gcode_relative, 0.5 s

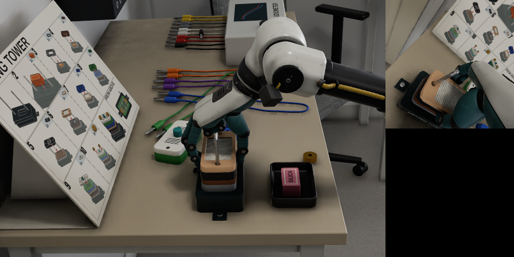R 572 -287 920, -1 -8 -100, 99 -11 0, 53, tips 15 13 124, 24 81 125, 6 81 125, -10 43 56, -22 42 51. Base. Camera 599 524 1441, 1 -87 -50, -100 3 -8

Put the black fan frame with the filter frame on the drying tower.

G91 G1 X0.3 Y0.2 Z0.0 A0.0 B0.0 C0.0 S71.7
M100 (thumb) -2.5 -31.4 3.8
M100 (index) 1.0 18.7 1.1
M100 (middle) 0.1 20.0 2.4
M100 (ring) 0.3 -2.1 4.6
M100 (little) -0.3 -0.8 3.3
